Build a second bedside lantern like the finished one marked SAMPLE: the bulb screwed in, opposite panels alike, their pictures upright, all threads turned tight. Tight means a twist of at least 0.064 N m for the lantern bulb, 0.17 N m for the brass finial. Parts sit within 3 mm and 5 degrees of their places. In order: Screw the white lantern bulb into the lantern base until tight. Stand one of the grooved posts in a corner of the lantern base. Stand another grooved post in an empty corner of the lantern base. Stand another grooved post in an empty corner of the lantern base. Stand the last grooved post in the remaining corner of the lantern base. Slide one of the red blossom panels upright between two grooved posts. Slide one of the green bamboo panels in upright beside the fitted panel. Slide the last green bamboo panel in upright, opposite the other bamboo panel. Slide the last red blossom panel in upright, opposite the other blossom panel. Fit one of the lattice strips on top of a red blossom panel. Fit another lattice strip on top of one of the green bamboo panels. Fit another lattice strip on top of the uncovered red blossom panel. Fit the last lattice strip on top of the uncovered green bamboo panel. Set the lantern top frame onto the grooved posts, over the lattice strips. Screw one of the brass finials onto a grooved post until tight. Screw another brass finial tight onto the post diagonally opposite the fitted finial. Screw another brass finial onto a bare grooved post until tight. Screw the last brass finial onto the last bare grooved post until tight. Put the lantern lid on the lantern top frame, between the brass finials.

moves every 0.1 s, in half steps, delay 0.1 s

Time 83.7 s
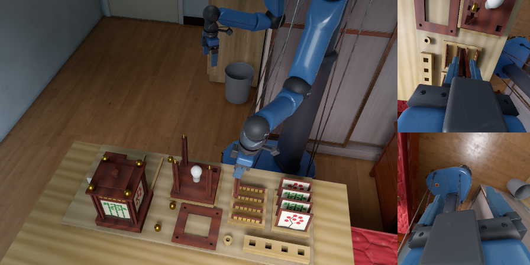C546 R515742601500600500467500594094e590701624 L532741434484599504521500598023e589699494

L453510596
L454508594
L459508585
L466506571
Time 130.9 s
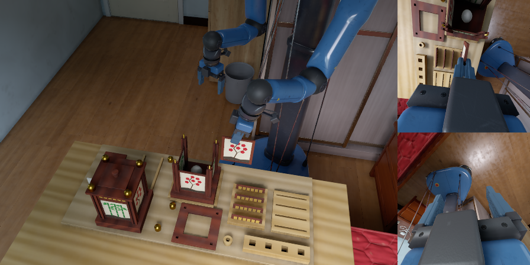C546 R514742548500600500422500562094e566701607 L529718450477597506521500598004e601691494

L418460551
L421462555
L424464555500502500500
L430466553
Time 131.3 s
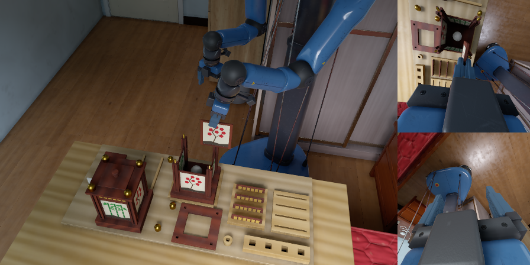C546 R514742548500600500422500562094e566701607 L510709461477597506521500598004e589684495

L443478544
L460492534
L478506520
L491516507
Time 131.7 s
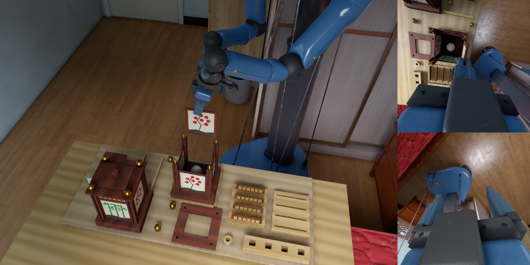C546 R514742548500600500422500562094e566701607 L499706470477597506522500598004e580679498

L498512501
hold
hold
hold
L501510502498500501500
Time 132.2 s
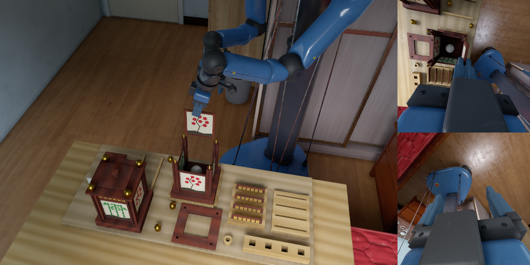C546 R514742548500600500422500562094e566701607 L498708470477597506522500598004e580679499

L501522502
L501526502
L500524500
L500522500
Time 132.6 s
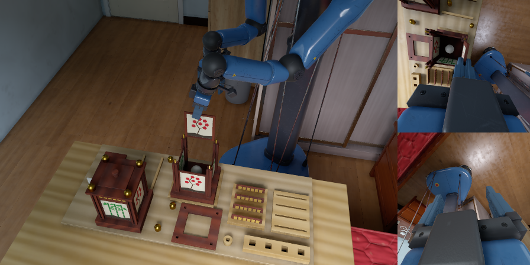C546 R514742548500600500422500562094e566701607 L498712471476597505522500598004e582680499

L500524500
L500538500
L500552500
L503564500
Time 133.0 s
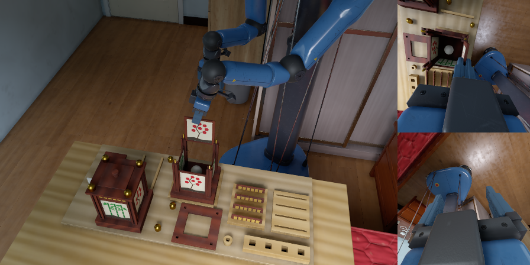C546 R514742548500600500422500562094e566701607 L498719471476597505522500598004e583682500

L502572499
L500574500
L500574500
L500574500
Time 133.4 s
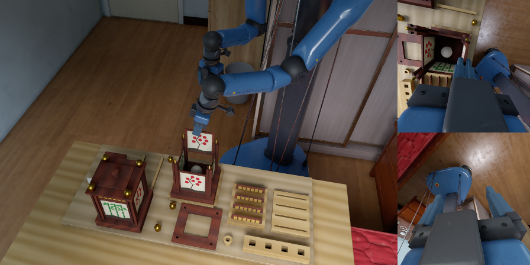C546 R514742548500600500422500562094e566701607 L498734471476597505522500598004e585683501

L500570500
L500560500
L500550500
L501536502
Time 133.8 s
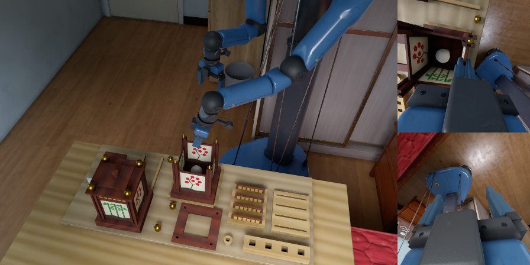C546 R514742548500600500422500562094e566701607 L498750470476597505522500598004e584683501

L500520500
L500508500
hold
hold
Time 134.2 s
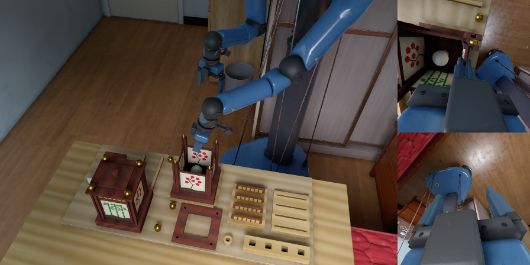C546 R514742548500600500422500562094e566701607 L498755471476597505522500598004e583682500

hold
L502504499500500500518
hold
hold
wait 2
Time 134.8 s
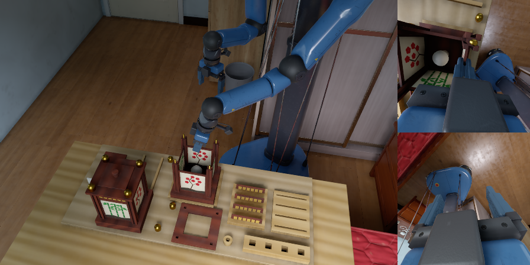C546 R514742548500600500422500562094e566701607 L498756471476597505522500598008e583682500

hold
hold
hold
L500492503
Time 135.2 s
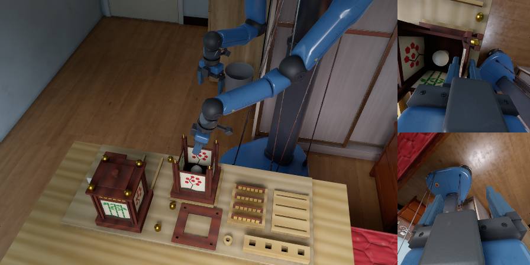C546 R514742548500600500422500562094e566701607 L498756470476597505522500598022e584682500

L500482500
L500462500
L500440500
L506422498
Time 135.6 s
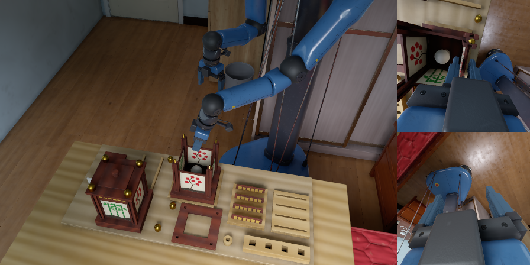C546 R514742548500600500422500562094e566701607 L498750470476597505522501598022e585683501

L518414494500498500500
L536424484500496497500
L556452474499494496500
L573484463499490496500
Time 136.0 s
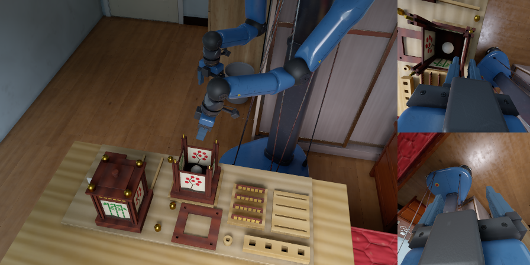C546 R514742548500600500422500562094e566701607 L504733468477597504520501598022e588686501

L586510458501490494500
L592524456501490494500
L592528456499490496500
L592528456499488496500
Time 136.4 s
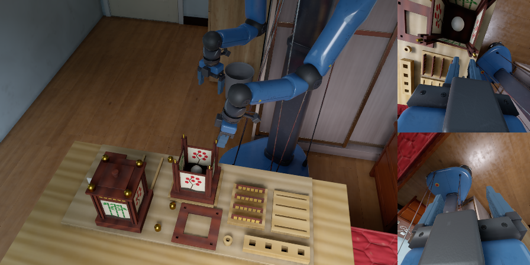C546 R514742548500600500422500562094e566701607 L523735459479598502512501599022e599692501

L592530456501488494500
L591530457501490494500
L591530457501490494500
L591528457499490496500
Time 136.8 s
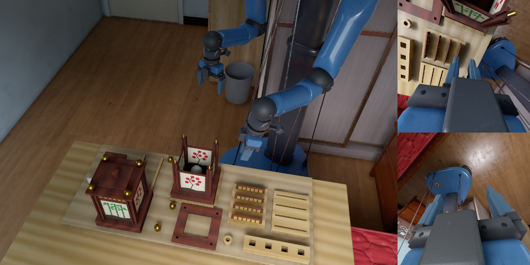C546 R514742548500600500422500562094e566701607 L544742449483598501504500600022e611696502

L591528457498490494500
L591530457499488493500
L591528457501488494500
L591528457499490496500
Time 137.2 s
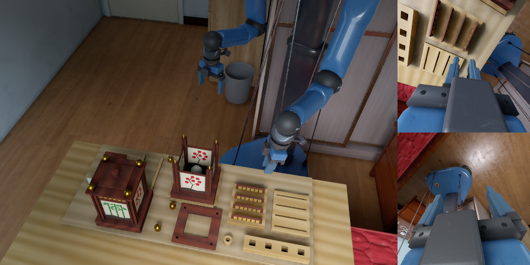C546 R514742548500600500422500562094e566701607 L564748439486599499495500600022e619699503

L592528458499490496500
L593528457501490494500
L591528457501490494500
L589528455499488493500
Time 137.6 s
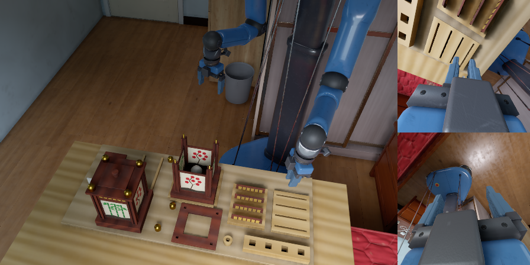C546 R514742548500600500422500562094e566701607 L585754429490599499488500599022e625700502

L589528455499488493500
L591528457499490496500
L592528458499490496500
L591526457501488494500
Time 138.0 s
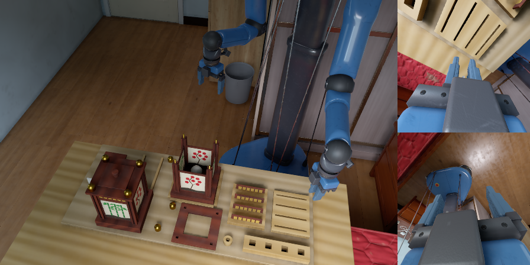C546 R514742548500600500422500562094e566701607 L605761420493600499479500598022e629699498

L591526457501488494500
L591528457501490494500
L591528457501490494500
L583526460501490494500
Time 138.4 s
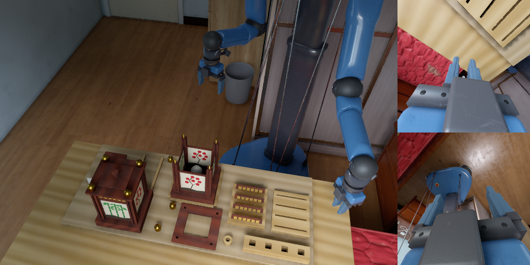C546 R514742548500600500422500562094e566701607 L626768410497600499471500596022e633696490

L568526467499492496500
L545524477
L523524490500498497500
L508518497
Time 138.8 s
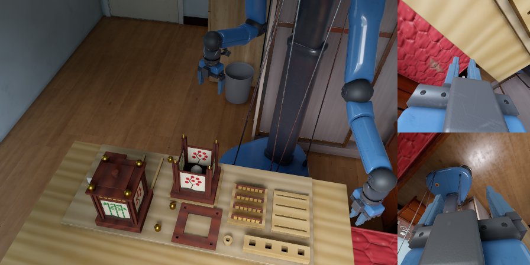C546 R514742548500600500422500562094e566701607 L639774404499600500466500594022e637692481

L500506500
hold
hold
hold
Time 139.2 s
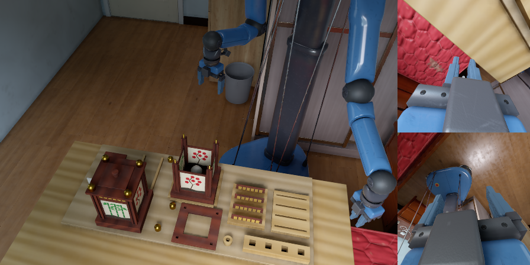C546 R514742548500600500422500562094e566701607 L639775404500600500466500594022e637691480

L500500500 B500500497
B500500487
B500500474
B500500461
B500500450
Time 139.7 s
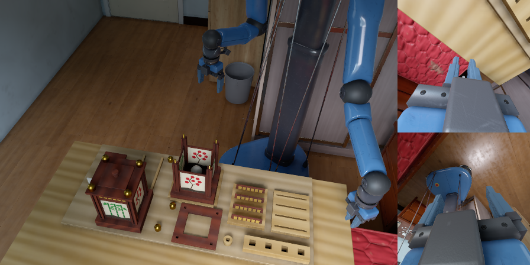C546 R514742552500600500424500565094e567701609 L632775402500600500470500595022e633691478

B500501441
B500501434
B500500429
B500500428
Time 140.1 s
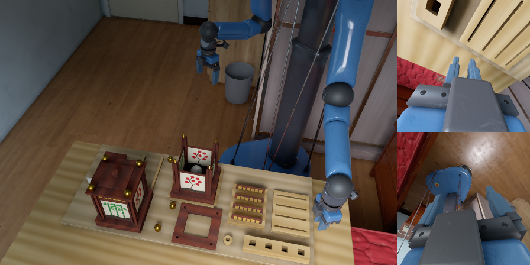C546 R511742569500600500437500578094e574701615 L601775400500600500487500599022e616691475

B500501429
B500501433
B500500440
B500500448
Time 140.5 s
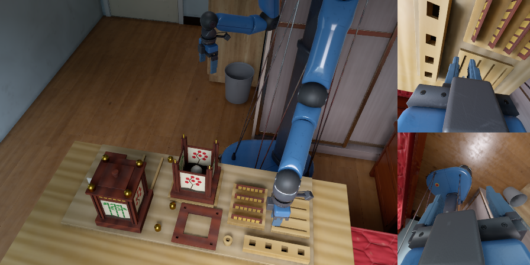C546 R512742589500600500456500590094e584701621 L564775406500600500509500600022e595691475

B500500459
B500500473
B500500486
hold
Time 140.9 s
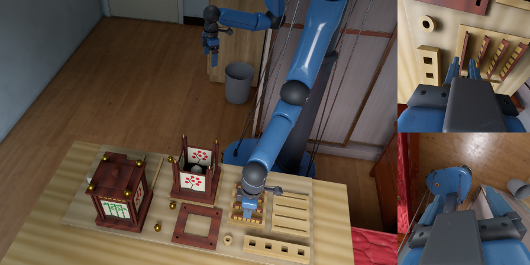C546 R515742602500600500467500595094e590701624 L543775413500600500522500598022e582691478

hold
hold
hold
hold
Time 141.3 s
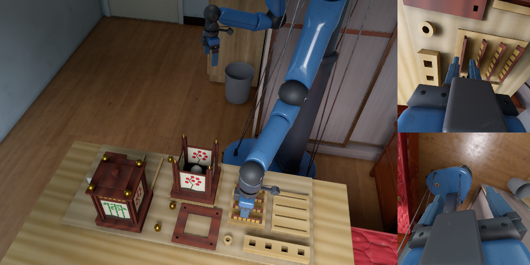C546 R516742602500600500468500595094e591701624 L542775413500600500523500597022e581691478

L508506496500498500500
L515514493500496500500
L513528494
L508540496
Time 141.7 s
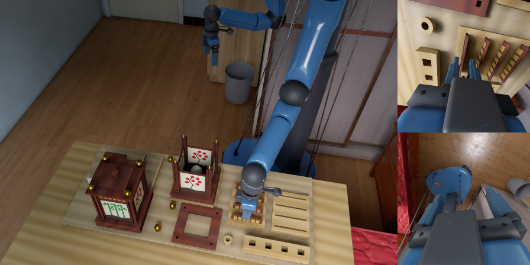C546 R516742602500600500468500595094e591701624 L544778412500600500521500598022e582691477

L503538497
L500528500
L498514499
hold
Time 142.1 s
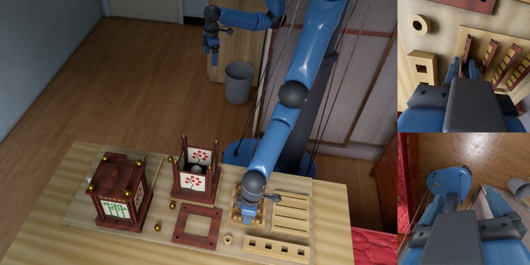C546 R516742602500600500468500595094e591701624 L544785412500600500521500598022e580688472

hold
L502498501500500500478
hold
hold
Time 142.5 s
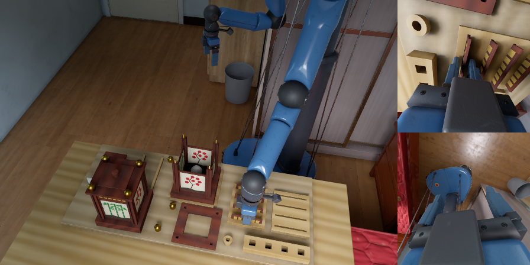C546 R516742602500600500468500595094e591701624 L544785412500600500521500598022e579688472

hold
hold
hold
L500498500
L500490500
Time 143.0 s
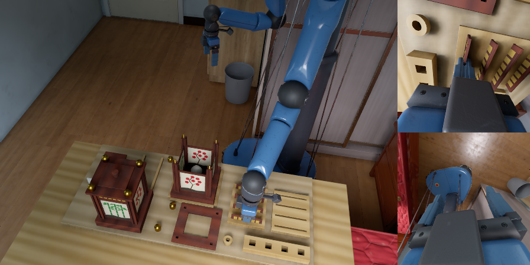C546 R516742602500600500468500595094e591701624 L544785412500600500521500598004e580688472

L499478502
L497460503
L492446506
L481436513
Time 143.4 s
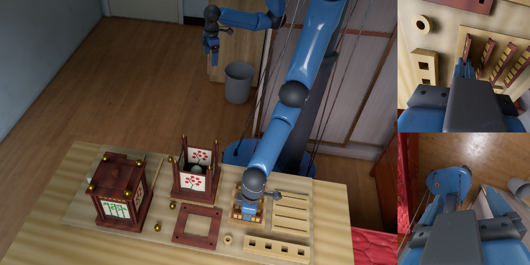C546 R516742602500600500468500595094e591701624 L544780412500600500521500598004e581690475

L471428517
L463422521
L458416524
L456414525
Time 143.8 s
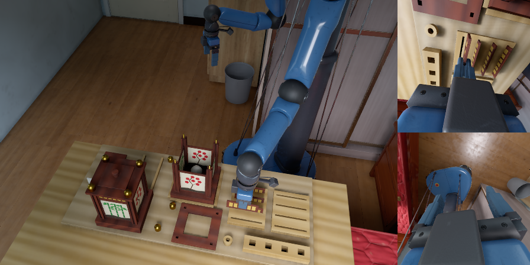C546 R516742602500600500468500595094e591701624 L538764415500600500521500598004e582693481

L456414525
L454414524
L453414526
L447420531
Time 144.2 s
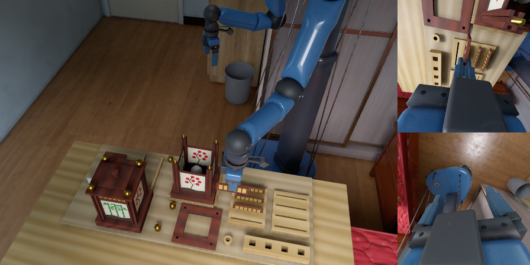C546 R516742602500600500468500595094e591701624 L528745421500600500521500598004e579693483

L440430534
L430444537500502500500
L422460543
L419474546
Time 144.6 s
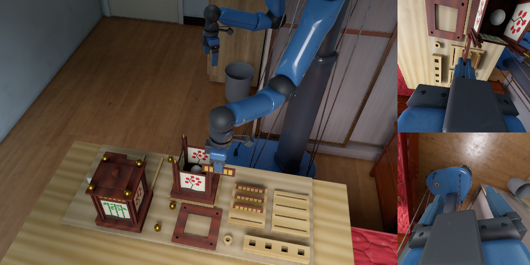C546 R516742602500600500468500595094e591701624 L515730428500600500522500598004e571690483

L424486544
L437498536
L453506526
L474514514
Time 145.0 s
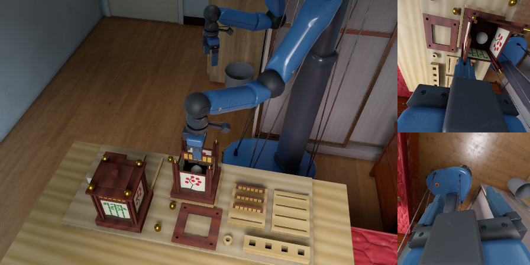C546 R515742602500600500468500595094e591701624 L498726438501600500522500598004e561685484

L492518506
L499512502
hold
L500500500
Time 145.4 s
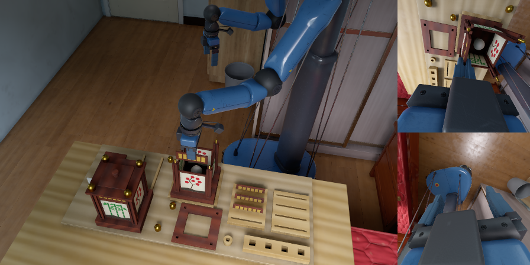C546 R516742602500600500468500595094e591701624 L495730440500600500522500598004e560685485

hold
L500502500
L500508500
L501516498
L501522498
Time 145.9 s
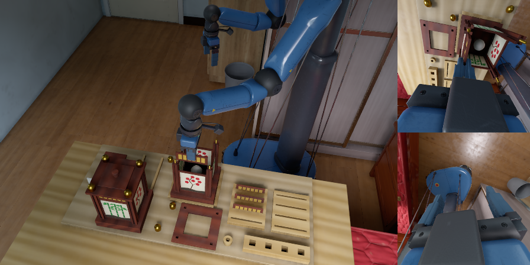C546 R516742602500600500468500595094e591701624 L495731440500600500522500598004e560685485

L502522501
L502520501500502500500
L500520500
L500524500
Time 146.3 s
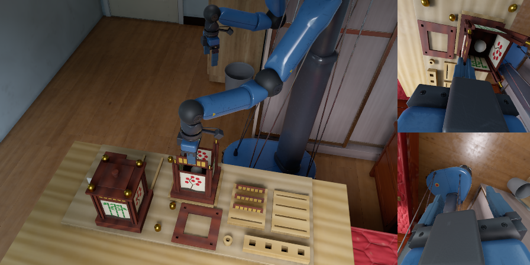C546 R516742602500600500468500595094e591701624 L495736440500600500523500597004e560685485

L500530500
L500532500
L500532500
L502526501
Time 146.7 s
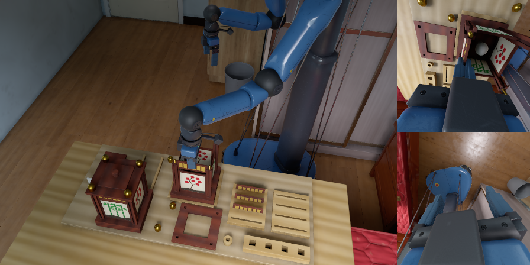C546 R516742602500600500468500595094e591701624 L495743440500600500523500597004e561685485

L500516500
L500508500
hold
hold
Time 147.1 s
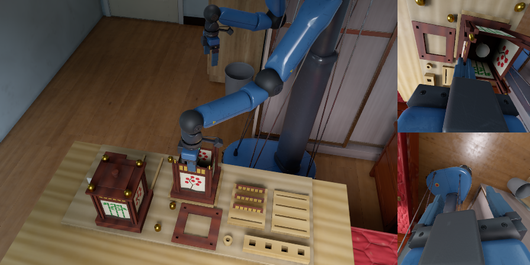C546 R516742602500600500468500595094e591701624 L495746439500600500523500597004e561685485

L500504500
L500504500500500500518
hold
hold
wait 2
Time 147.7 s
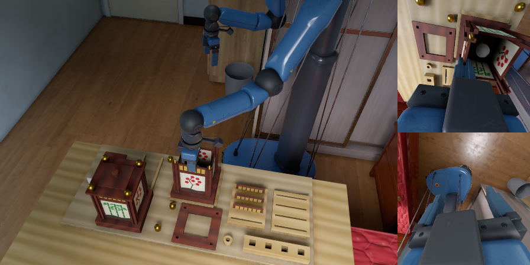C546 R516742602500600500468500595094e591701624 L495746440500600500523500597008e561685485

hold
L500496500
L500486500
L502476501
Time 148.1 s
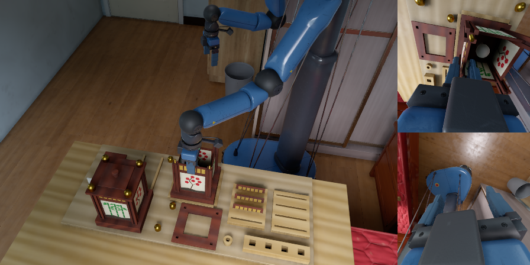C546 R516742602500600500468500595094e591701624 L495746439500600500523500597022e561686485

L507460498
L519450494
L541454486
L565466478
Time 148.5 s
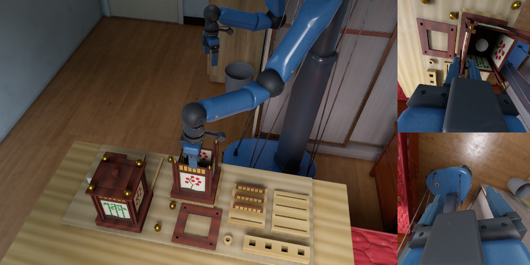C546 R516742602500600500468500595094e591701624 L498737438500600499523501597022e562686485

L586476472503498499500
L594486471
L593510470
L586536470
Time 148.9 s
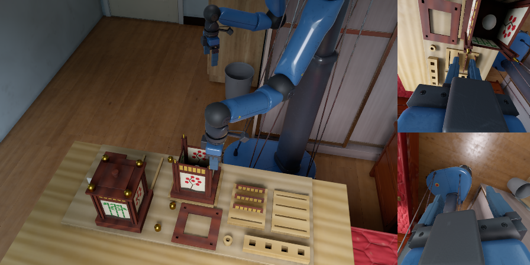C546 R516742602500600500468500595094e591701624 L517732432500600500522500598022e572691486

L574560475
L564574480
L559580482
L557582481498498499500
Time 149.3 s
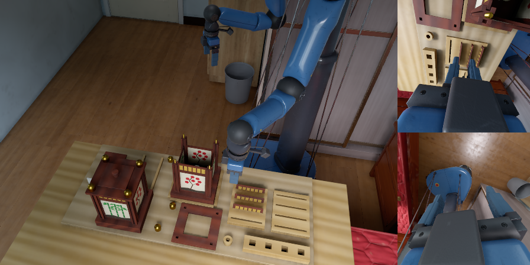C546 R516742602500600500468500595094e591701624 L533747427500600501522499598022e582696488

L557582481
L555580483
L537576490
L521570494
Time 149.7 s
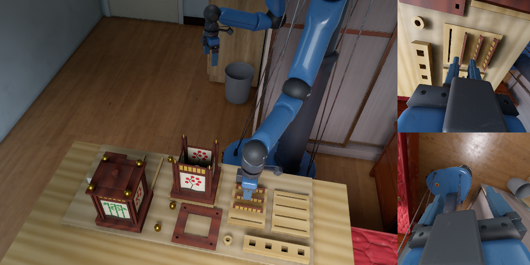C546 R516742602500600500468500595094e591701624 L545765423500600501521499598022e588697490

L508550496
L502530501
L499514502
hold
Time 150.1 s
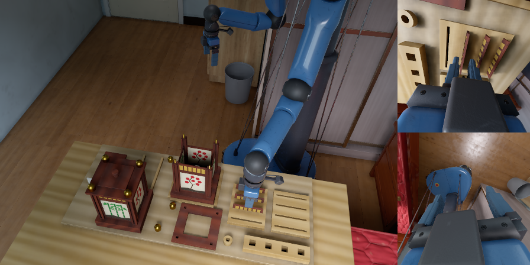C546 R516742602500600500468500595094e591701624 L547775423500600500521500598022e588697488

hold
hold
hold
L500510500
L501522498
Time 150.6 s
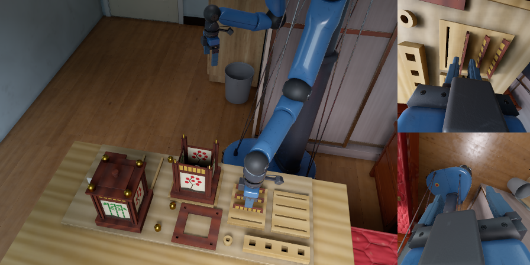C546 R516742602500600500468500595094e591701624 L546775423500600500521500598022e588697489

L501532498
L500538500
L502534501
L502524501499500502478
